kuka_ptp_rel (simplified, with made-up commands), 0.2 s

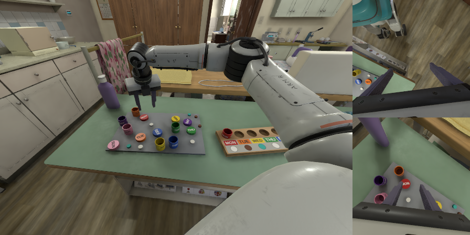R joints 105 26 -103 74 -91 76 56, 637 -173 1029, 33 -5 -94, -14 -99 0, 59. L joints 130 55 -96 104 120 -110 54, 380 269 1184, 0 0 -100, 0 100 0, 128. Torso joints 384. Head -32 40. Camera 142 -44 1362, 65 -40 -64, -52 -85 0

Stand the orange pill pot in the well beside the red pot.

R: PTP_REL {A1 -2.60, A2 -6.28, A3 1.43, A4 -10.80, A5 0.75, A6 -2.33, A7 -9.49}
